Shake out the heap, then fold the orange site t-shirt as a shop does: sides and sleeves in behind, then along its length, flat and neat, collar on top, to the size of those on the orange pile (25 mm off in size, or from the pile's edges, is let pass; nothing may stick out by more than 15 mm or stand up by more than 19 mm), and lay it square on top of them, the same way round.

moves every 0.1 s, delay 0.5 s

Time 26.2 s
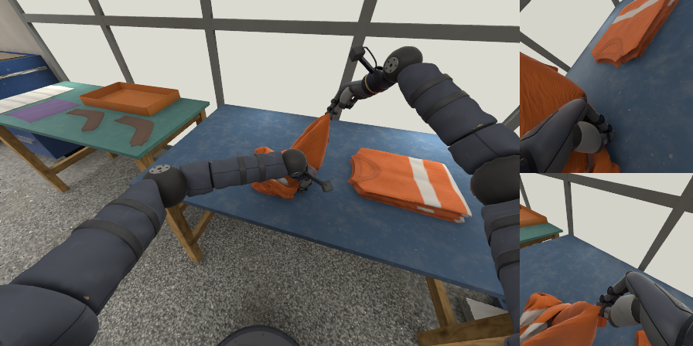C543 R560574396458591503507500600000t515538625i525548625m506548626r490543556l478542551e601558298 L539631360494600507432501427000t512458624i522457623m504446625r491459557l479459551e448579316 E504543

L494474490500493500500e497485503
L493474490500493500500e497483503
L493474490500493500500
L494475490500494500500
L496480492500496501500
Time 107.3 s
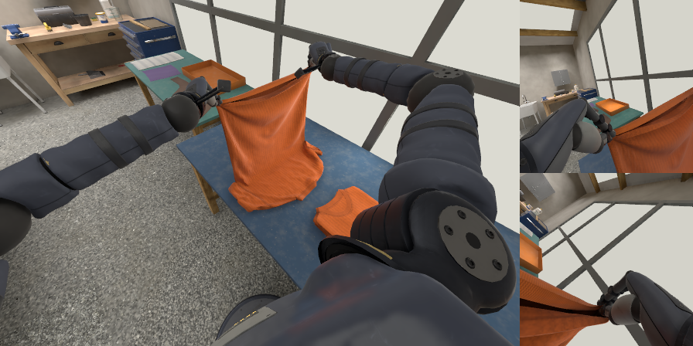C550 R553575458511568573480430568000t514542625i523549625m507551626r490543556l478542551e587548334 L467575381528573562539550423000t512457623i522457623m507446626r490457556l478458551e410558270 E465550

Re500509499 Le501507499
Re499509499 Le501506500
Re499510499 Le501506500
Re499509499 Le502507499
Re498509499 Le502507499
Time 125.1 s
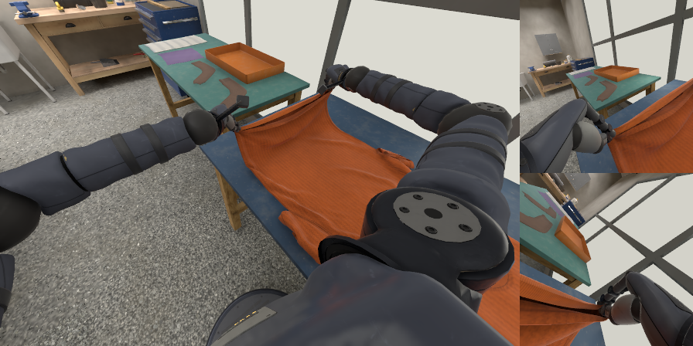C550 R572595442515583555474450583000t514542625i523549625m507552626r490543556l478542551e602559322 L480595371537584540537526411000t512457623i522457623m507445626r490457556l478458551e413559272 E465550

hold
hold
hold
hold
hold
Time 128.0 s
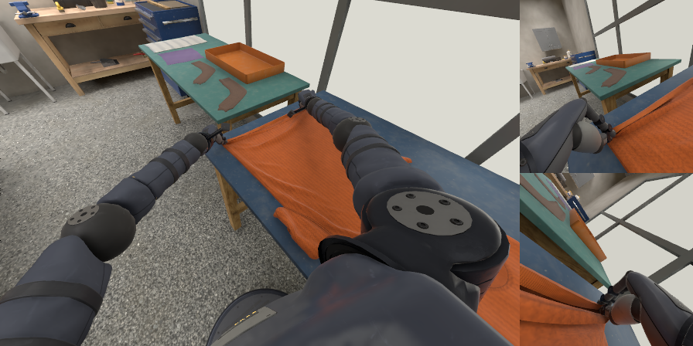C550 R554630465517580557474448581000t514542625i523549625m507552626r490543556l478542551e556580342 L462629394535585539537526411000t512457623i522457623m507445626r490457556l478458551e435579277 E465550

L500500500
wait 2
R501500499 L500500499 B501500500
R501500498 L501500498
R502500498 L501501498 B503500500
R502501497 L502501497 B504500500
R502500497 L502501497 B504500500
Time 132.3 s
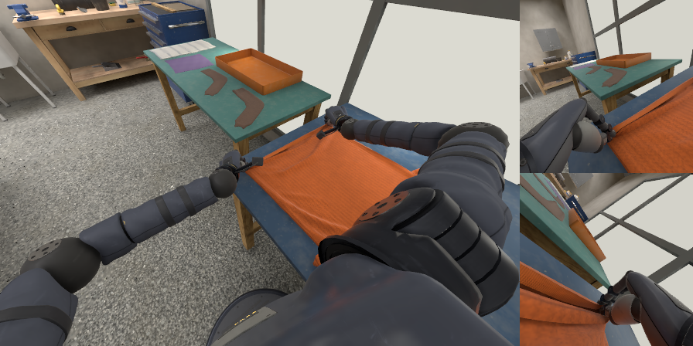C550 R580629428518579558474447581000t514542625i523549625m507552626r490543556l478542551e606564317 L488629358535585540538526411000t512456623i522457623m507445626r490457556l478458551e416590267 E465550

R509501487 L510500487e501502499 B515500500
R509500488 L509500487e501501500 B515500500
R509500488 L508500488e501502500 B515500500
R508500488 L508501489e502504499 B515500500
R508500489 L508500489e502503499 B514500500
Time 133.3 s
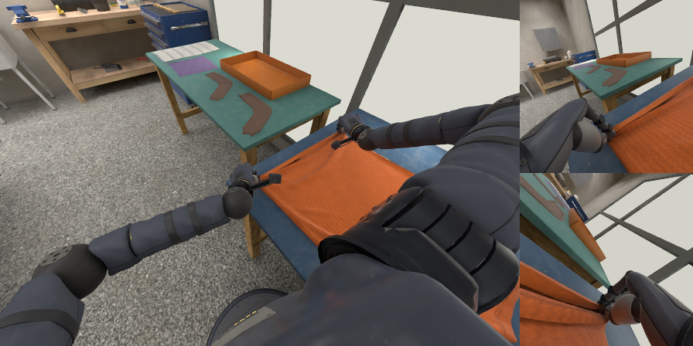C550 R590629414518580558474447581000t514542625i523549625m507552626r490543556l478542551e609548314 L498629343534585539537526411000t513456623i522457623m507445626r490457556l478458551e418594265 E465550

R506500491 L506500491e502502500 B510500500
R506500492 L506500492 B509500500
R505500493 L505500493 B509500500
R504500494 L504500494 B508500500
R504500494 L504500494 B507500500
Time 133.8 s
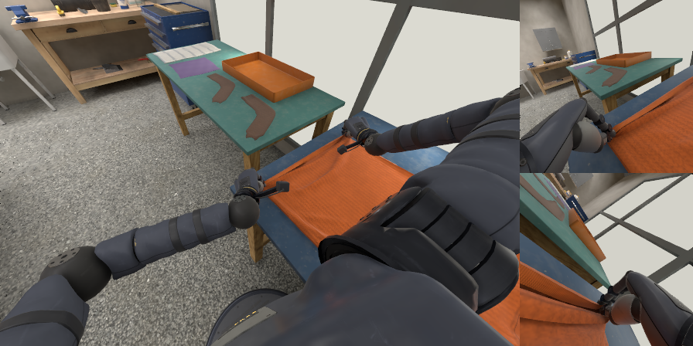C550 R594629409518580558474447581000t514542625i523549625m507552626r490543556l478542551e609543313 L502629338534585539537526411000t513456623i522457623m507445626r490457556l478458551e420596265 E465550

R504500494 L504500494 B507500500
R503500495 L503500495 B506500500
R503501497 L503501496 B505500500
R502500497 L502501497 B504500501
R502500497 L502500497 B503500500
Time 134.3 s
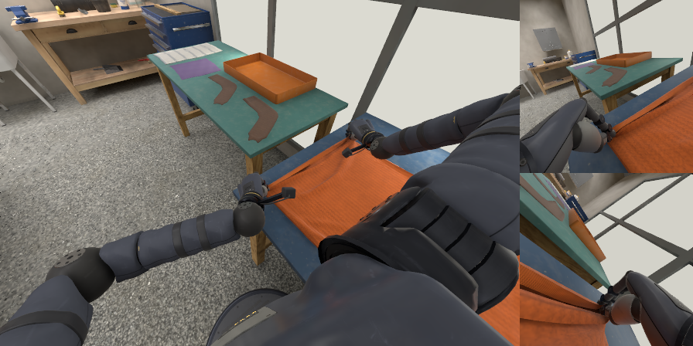C550 R597629405518580558474447581000t514542625i523549625m507552626r490543556l478542551e609540312 L505629334534585539537526411000t513456623i522457623m507445626r490457556l478458551e421597264 E465550

R501500498 B502500500
hold
L500500499
hold
hold
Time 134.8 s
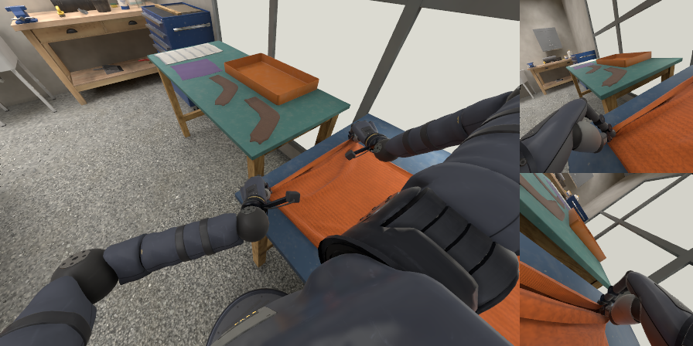C550 R598629403518580558474447581000t514542625i523549625m507552626r490543556l478542551e609539311 L506629332534585539537526411000t513456623i522457623m507445626r490457556l478458551e422598264 E465550

hold
L500500500
hold
hold
R500499500497500498500 L500499500498500499500
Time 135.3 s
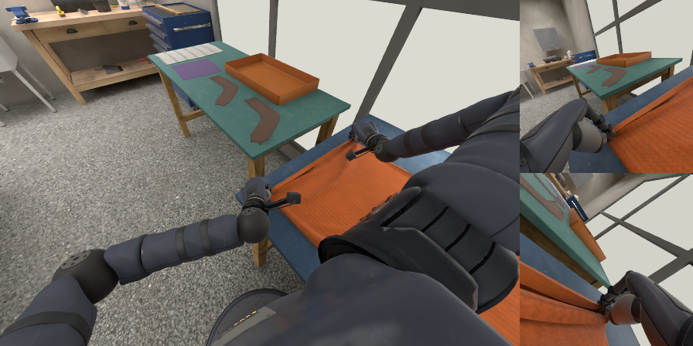C550 R598629402518580558474447581000t514542625i523549625m507552626r490543556l478542551e609539311 L507629331534585539537526411000t513456623i522457623m507445626r490457556l478458551e422598264 E465550

R499499501494499496500 L499499501495499497500e502506497
R499498502490498495500 L499499502492498496500
R499498502487497493500 L498499502490498495500
R499497503486497492500 L499498502490498495500
R499498503485497492500 L498499503489498494500
R499498503485497492500 L499499503489498494500
R498497503486497492500 L499498502489498494500e501496503
R498497503486498492500 L499498502489498495500e498489506
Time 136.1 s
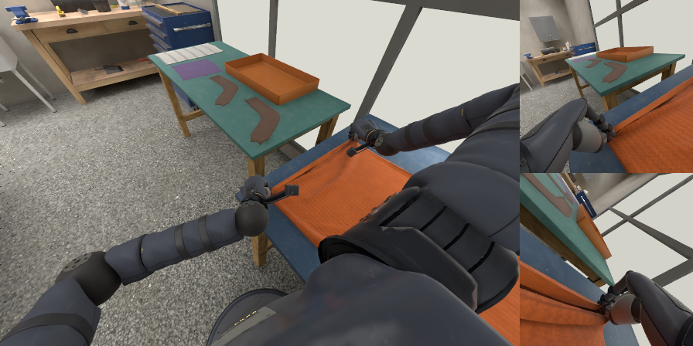C550 R598629403524586545467464587000t514542625i523549625m507552626r490543556l478542551e608535311 L506629332539587529541512410000t512456623i522457623m507445626r490457556l478458551e423600263 E465550

R498498502486498492500 L498499503489498495500e496484508
R498499503486497493500 L498499503489498494500e495482508
R498499503486497493500 L498499502489498494500e495482508
R498499502486497491500 L499499502490498494500e495483507
R498499502487496490500 L499499502490498494500e495483506
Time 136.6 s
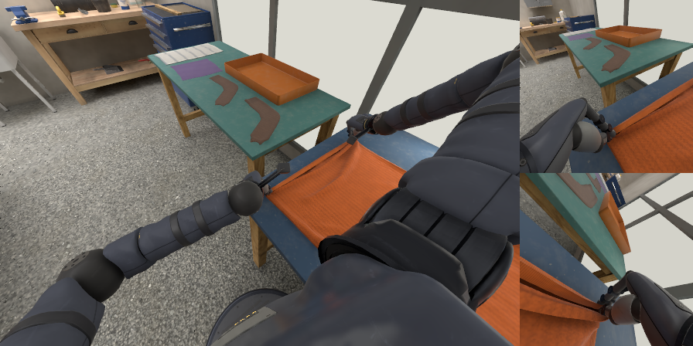C550 R598628403534591524460491591000t514542625i523549625m507552626r490543556l478542551e597525319 L506628332547587514544491411000t512456623i522457623m507445626r490457556l478458551e424598265 E465550

R498499503487496491500 L497500502489498494500e496485505
R498499502487496491500 L498500502489498493500
R498500502487496491500 L499500502489498493500e498492503
R498500502487496490500 L498500501489498494500e498488504
R498500502488496490500e477511512 L497499502490498494500
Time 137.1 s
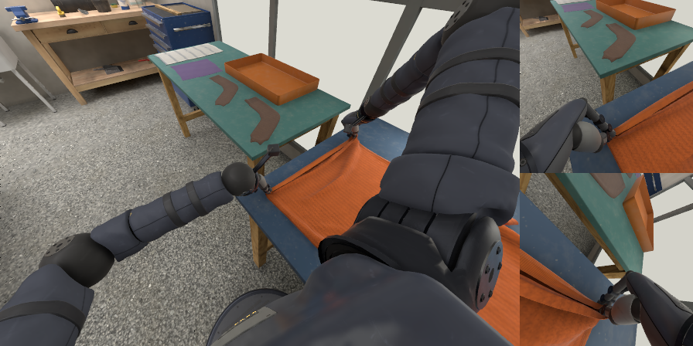C550 R598628404549587502455524586000t514542625i523549625m507552626r490543556l478542551e577520331 L506628333557582498545466417000t512456623i522457623m507445626r490457556l478458551e422588269 E465550

R498500502488497491500 L498500502490498493500e500494502
R498500502487497491500e487515509 L499501501489498493500e499491503
R498500502487496491500 L498500502490498494500
R499500501490497492500e493514506 L498500501492498495500
R499500501493498495500 L499500500494499496500
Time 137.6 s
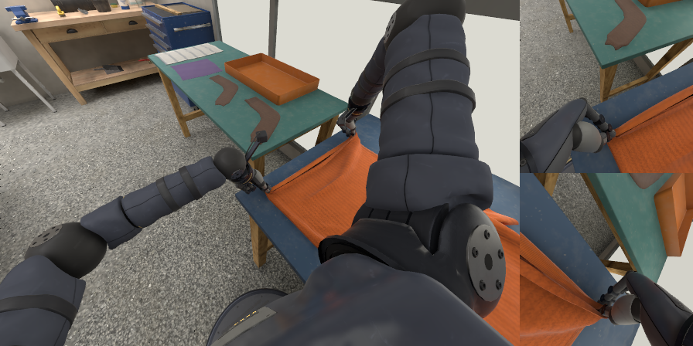C550 R597628404564575486456551574000t514542625i523549625m507552626r490543556l478542551e561524339 L505628333568572484543445428000t512456623i522457623m507445626r490457556l478458551e421584271 E465550

R500500500496499497500
L500500500499500500500
hold
hold
hold
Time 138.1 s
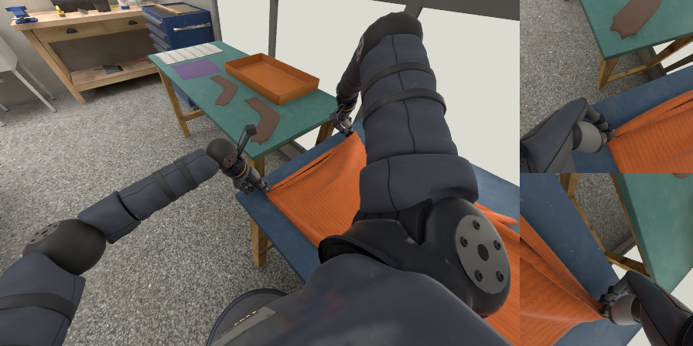C550 R597627405574563476461569561000t514542625i523549625m507552626r490543556l478542551e556531342 L505627334575562476539431439000t512456623i522457623m507445626r490457556l478458551e421583271 E465550

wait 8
Rt505532483i496485493m498484490l500500501 Lt506472485i497510495m498516491l500500501
Rt504518491i499497498m499493494r500498503l501499503 Lt505486493i500500499m498508495r500501502l500500502
Rt502497498i501509500m500506498r500498507l501497505 Lt503507500i502488502m500496498r500502506l501502507
Rt502486500i502515500m500512499r500498506l501498507 Lt503520503i502483502m502488501r500502509l501502505
Rt502484501i500516501m500512500 Li501482502m501489501l500501503
Rt501486501i500511500r500500502l500500504 Lm501493501l500500502
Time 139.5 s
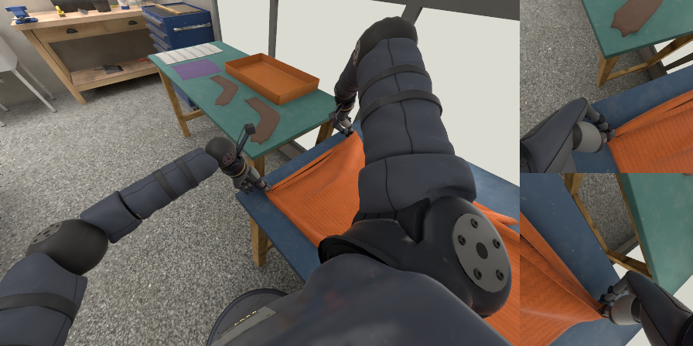C550 R597627405575562476461570561000t513542625i523549625m507552626r490543556l478542551e555532343 L505627334574562476539431439000t512455623i522457623m507445626r490457556l478458551e422583272 E465550

Rt500495501i500504500m500503501r500500502 Li500493500m501497500r500500502
Ri500499499r500500502 Li500497500m501498500
Rr500500502 Lm501498500l500500501
Rt500501500 Ll500500501
Rr500499501
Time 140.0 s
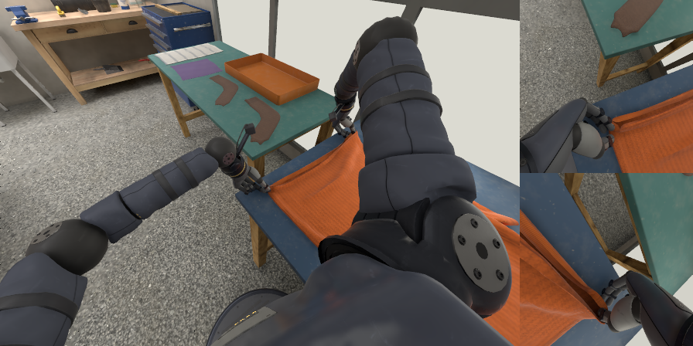C550 R597627405575562476461570561022t515528624i524566626m506565625r490541563l479540558e555532343 L505627334574562476539431439018t515470624i524438626m506437625r490460565l478460557e422583272 E465550

Rr500499501 Lm500498501
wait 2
R495496503e502499499 L496497503m499498501l501501501e497490502
R491492507500500501500 L491493507e495482504
R487487509502501502500 L488488509502500501500m499500500e494483503
R486484508504503503500 L488485509504501503500m500501499e495486502
R488482504507506506500 L492483507507504505500e496485502
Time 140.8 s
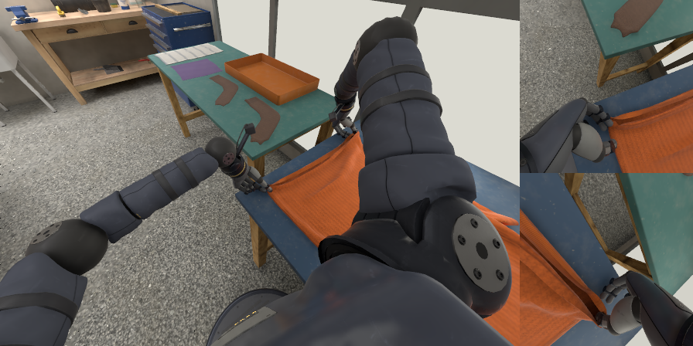C550 R596627405575562476461570560023t515528625i524565625m506566626r490540566l478539560e555532343 L505627334574562476539431439022t515472625i524435625m507435625r490460566l478460559e422583272 E465550

R492482500509508508500 L495481504509505507500
R494481498509509509500 L498480502510506508500
R495480497510508509500 L499480501510506507500
R496481495510508509500 L501481500510505507500
R498482493510508508500 L501483500510505507500
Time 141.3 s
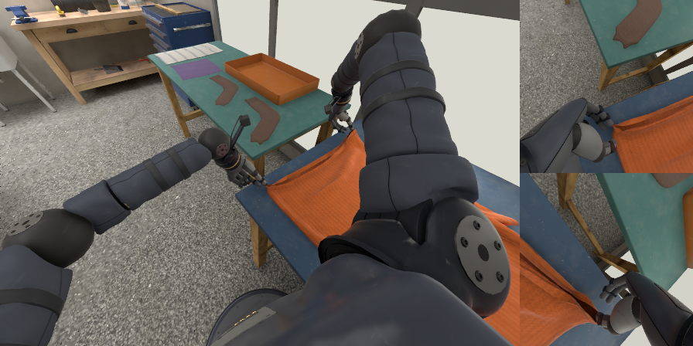C550 R590620408569569477461562568023t515528625i524565625m506566626r490540566l478539560e555528341 L500620338570568478540438433022t515472625i524435625m506434625r490460566l479461560e419574273 E465550

R499483491511508508500 L503483499509505506500
R500483491511508508500 L504483499509505506500
R500482490511508508500 L504482498509505506500
R500482490510508508500 L504482498509505506500
R500482490510508508500 L504482499509505506500
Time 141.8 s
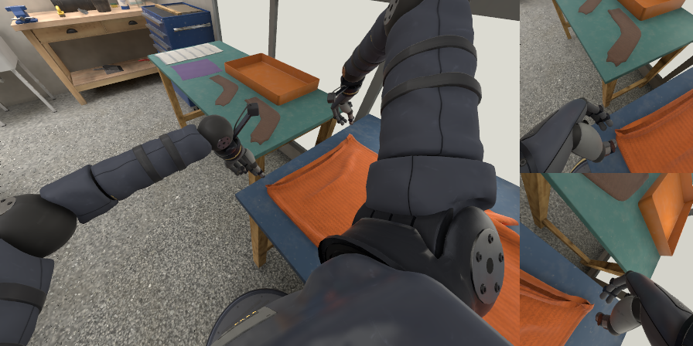C550 R587611407554582481463544582023t515528625i524565625m506566626r490540566l478539560e560514334 L499612339559579485540455420022t515472625i524435625m506434625r490460566l479461560e418565274 E465550

R500482490511508508500 L504483499509505506500
R500483490511508508500 L504483498509505507500e502483501
R500483490510508508500 L504483498508505506500e501483500
R500486491508506507500 L503486499507504505500e501487500
R500491493506504505500 L502491499505502504500e501492500
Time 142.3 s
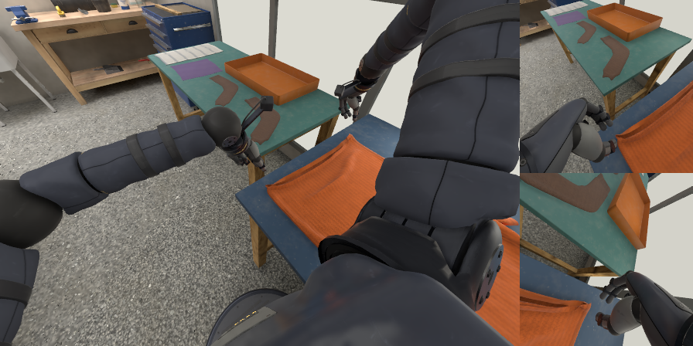C550 R587601401537593493473518595023t515528625i524565625m506566626r490540566l478539560e566502323 L501601339547588495536476410022t515472625i524435625m506434625r490460566l479461560e418558275 E465550

R500495497 L501495499503501502500e501495500
R500499500
hold
hold
L500500500
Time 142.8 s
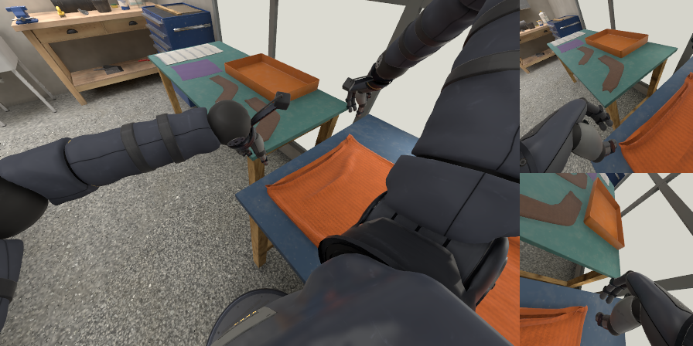C550 R586595397525597505483500598023t515528625i524565625m506566626r490540566l478539560e571495313 L502595339538592504531491405022t515472625i524435625m506434625r490460566l479461560e419551275 E465550

B500500497
B500500490
B500500482
B500500475
R502500499500501500500 B500500469
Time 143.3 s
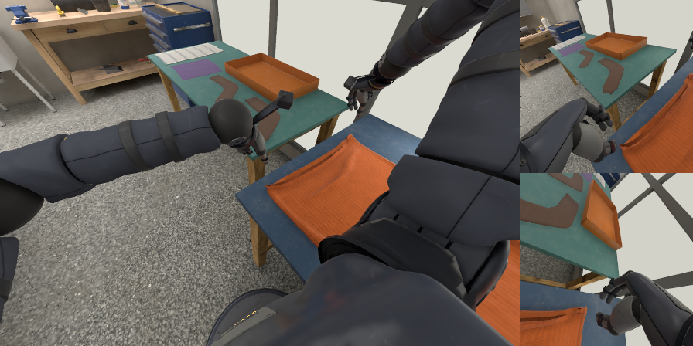C550 R586594398525597505483500598023t515528625i524565625m506566626r490540566l478539560e571495313 L502594339538592504531491405022t515472625i524435625m506434625r490460566l479461560e419550275 E465550

L501500500 B500500462
B500500456
B500500450
R501500499 B500500445
B500500440
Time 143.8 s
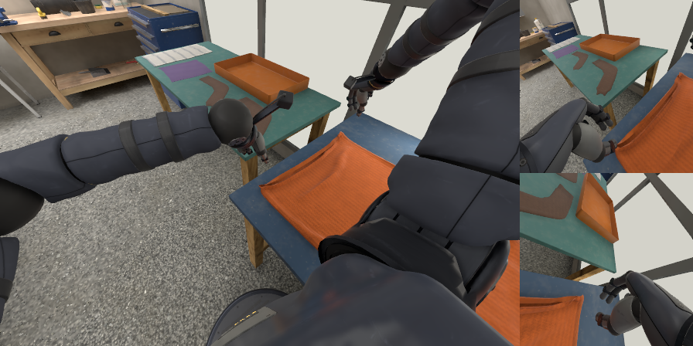C550 R586594397526597504483500599023t515528625i524565625m506566626r490540566l479540560e570495314 L502594339538592504531491405022t515472625i524435625m506434625r490460566l479461560e418550274 E465550

L501499499 B500500435
B500500431
B500500427
R501499499 L501500500500501500500 B500500423
B500500420
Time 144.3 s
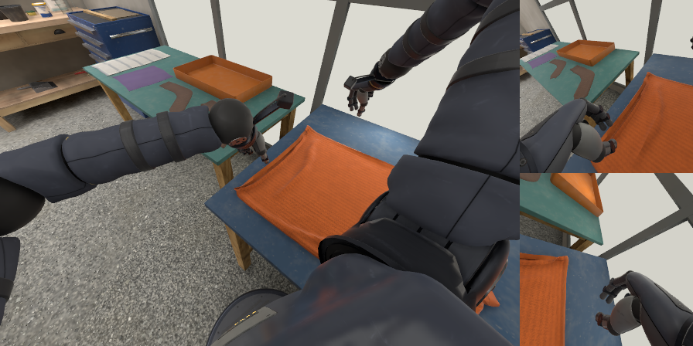C550 R587594397526597504483500599023t515528625i524565625m506566626r490540566l479539560e571495313 L502594339538592504531491405022t515472625i524435625m506434625r490460566l479461560e419550275 E465550

B500500418
B500500417
R500500500 B500500416
B500500415
B500500415
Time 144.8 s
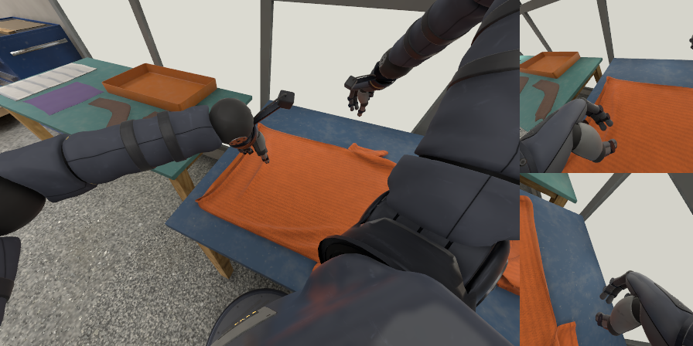C550 R587594397526597504483500599023t515528625i524565625m506566626r490540566l479539560e571495312 L502594339538592503530491405022t515472625i524435625m506434625r490460566l479461560e419550275 E465550

B500500416
B500500418
B500500420
B500500422
B500500425
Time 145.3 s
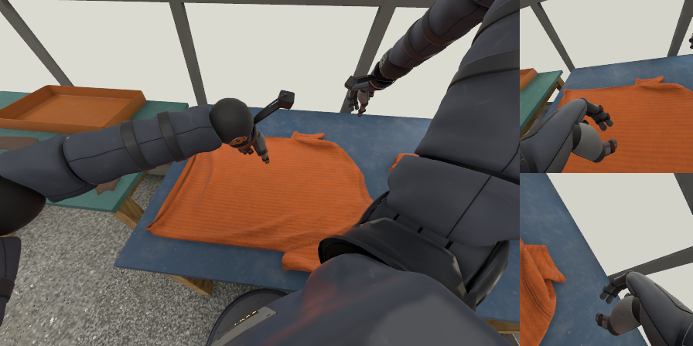C550 R587594397525597504483500599023t515528625i524565625m506566626r490540566l479540560e571495312 L502594339538592503530491405022t515472625i524435625m506434625r490460566l479461560e419550275 E465550

B500500429
B500500433
L499500499 B500500437
B500500443
R499499500 B500500449
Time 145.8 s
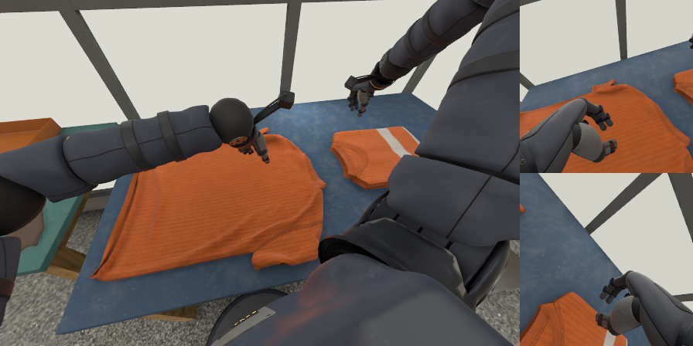C550 R587594397525597504483500599023t515528625i524565625m506566626r490540566l478540560e571495312 L502594339538592503530491405022t515472625i524435625m506434625r490460566l479461560e419550275 E465550

R498499500 B500500454
B500500460
L499499500 B500500467
R499500500 B500500474
L498500500500499500500 B500500480
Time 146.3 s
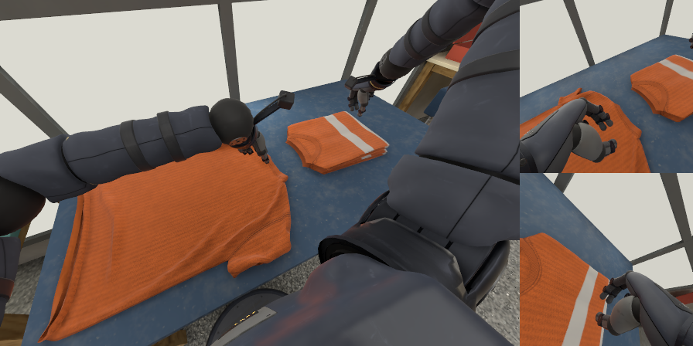C550 R587594397525597504483500599023t515528625i524565625m506566626r490540566l479539560e571495312 L502594339538592504530491405022t515472625i524435625m506434625r490460566l479461560e419550275 E465550

B500500487
R498499500 B500500494
hold
hold
hold
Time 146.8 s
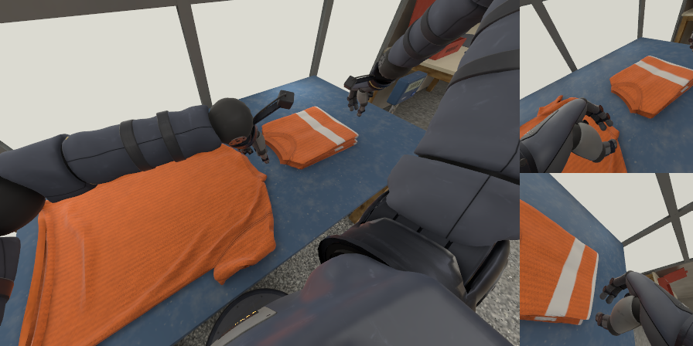C550 R586594397525597504483500599023t515528625i524565625m506566626r490540566l479539560e571495313 L502594339538592504530491405022t515472625i524435625m506434625r490460566l479461560e419550275 E465550

hold
E501500
E514502
E541506
E574511
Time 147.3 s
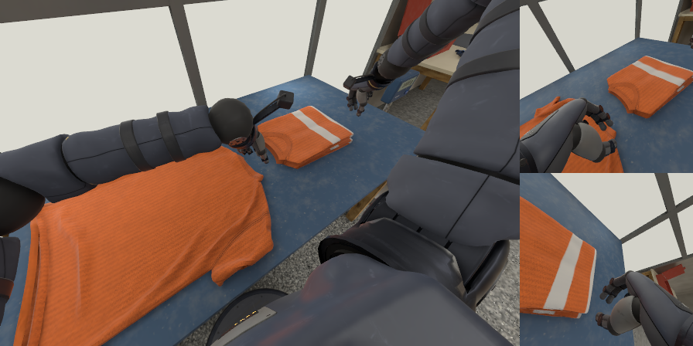C550 R586594397526597504483500599023t515528625i524565625m506566626r490540566l479539560e570495313 L502594339538592504531491405022t515472625i524435625m506434625r490460566l479461560e419550275 E465550

E600514
E609515
E597514
E567510
hold
hold
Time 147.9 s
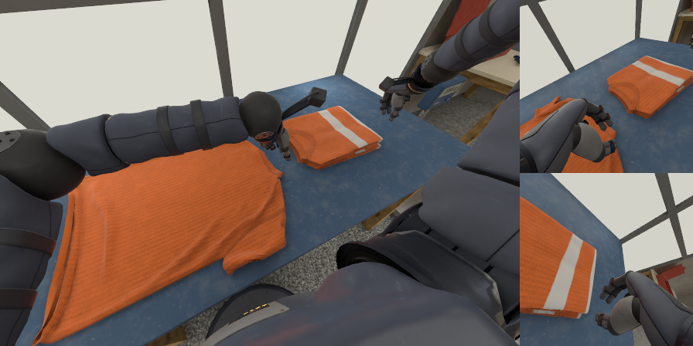C553 R634593363526597496515500599023t515528625i524565625m506566626r490540566l479539560e593494287 L536593333537592492500491400022t515472625i524435625m506434625r490460566l479461560e438549298 E483553

hold
hold
hold
hold
L489497504501499501500t500502500i500498500m500499500
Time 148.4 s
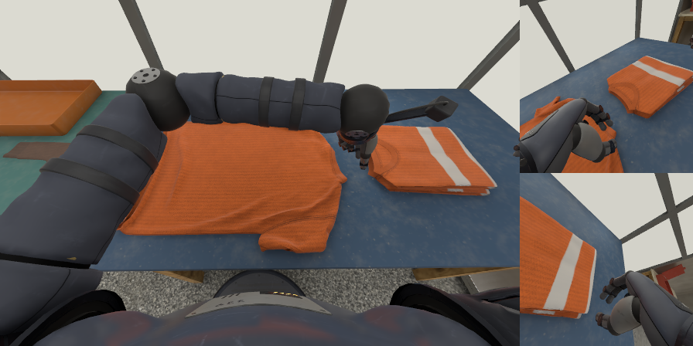C555 R668592319523597489543500590023t515528625i524565625m506566626r490540566l479539560e606493258 L565592319533592481471491405022t515472625i524435625m506434625r490460566l479461560e461548314 E500555

L477494508t500510500i500490500m500490500
L464490513502498502500t500514500i500486500m500486500
L455488516502497503500
L451486518502497503500e457488501
L451487518502497504500e458486498
L451487518503497504500e458489496
L451488518503497503500e458493494
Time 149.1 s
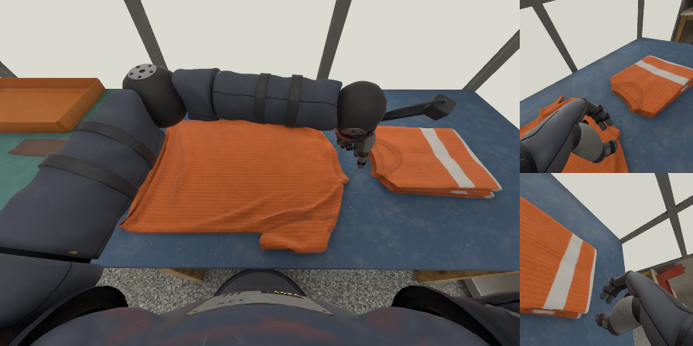C555 R668592318523597489543500590023t515528625i524565625m506566626r490540566l479539560e606493258 L559591321533593483472492404032t515477625i524429626m506429625r490460566l479461560e453547315 E500555

L451488518502497503500e458492491
L451489518502497504500
L451489517502497504500
L451490517503497503500
L450492517503497503500
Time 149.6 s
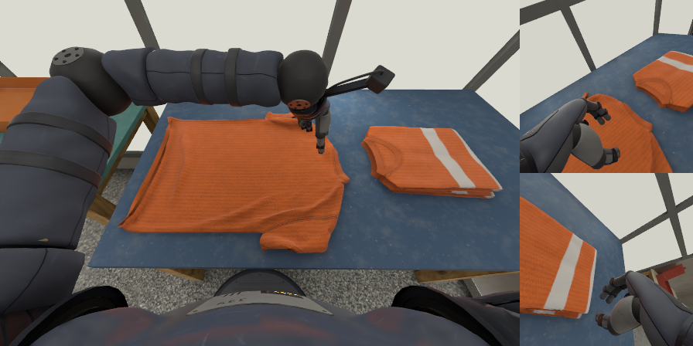C555 R668592318523597489543500590023t515528625i524565625m506566626r490540566l479539560e606493258 L532584331528595489478496402050t515486625i524420626m506420625r490460566l479461560e429542314 E500555

L449494517502497503500e463498481
L449495518501497504500
L450496517500497504500
L450497517500497504500
L449498517501498504500
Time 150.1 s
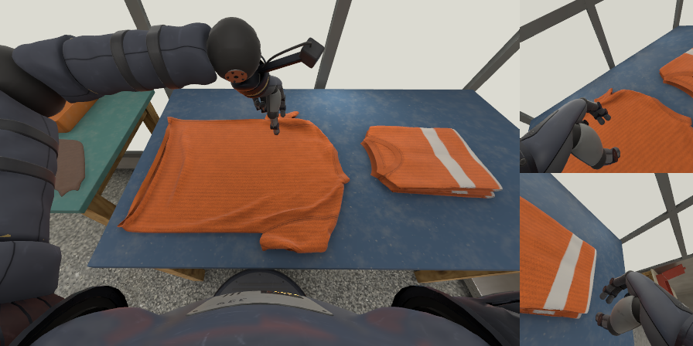C555 R668592318523597489543500590023t515528625i524565625m506566626r490540566l479539560e606493258 L505578341523597496484499401050t515486625i524420626m506420625r490460566l479461560e408540306 E500555

L449500517500498504500e474501478
L449500516500497504500
L449500516501497504500
L450500516501498504500
L450501517500498504500
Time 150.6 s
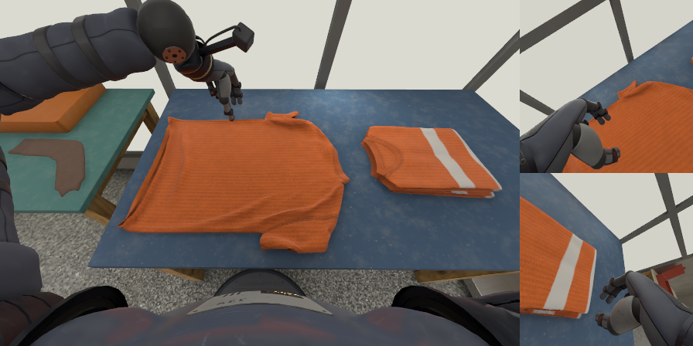C555 R668592318523597489543500590023t515528625i524565625m506566626r490540566l479539560e606493258 L475576351516599498490500401050t515486625i524420626m506420625r490460566l479461560e390541295 E500555

L449501517500497504500
L449501516500497504500e488501484
L449501516501498504500
L449501516501498504500
L451501516500497503500
